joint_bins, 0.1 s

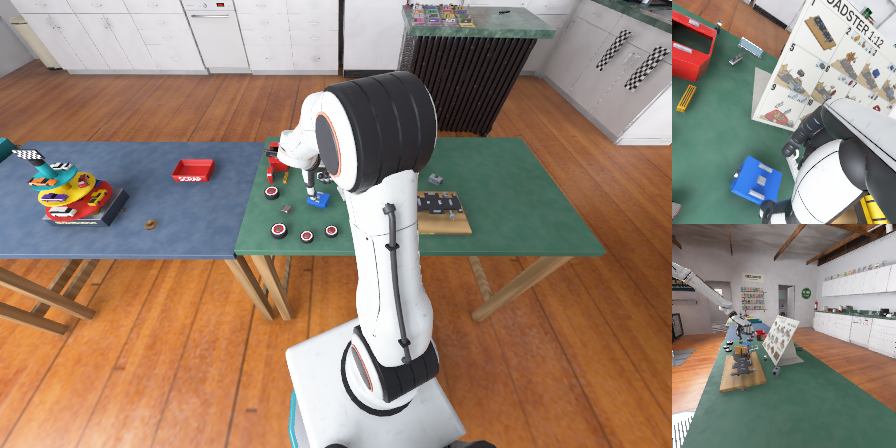R joints 0 18 113 -63 40 78, 647 -83 86, -2 -1 -100, 68 -74 0, 45, tips 22 21 176, 21 112 178, 9 62 105, -14 57 93, -30 55 84. Torso joints 524. Base. Camera 11 127 733, 56 -24 -79, -39 -92 0

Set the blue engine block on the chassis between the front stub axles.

128 129 129 126 123 129 84 128 128 128 128 128 128 128 128 128 128 128 128 128 128 128 128 128 128 128
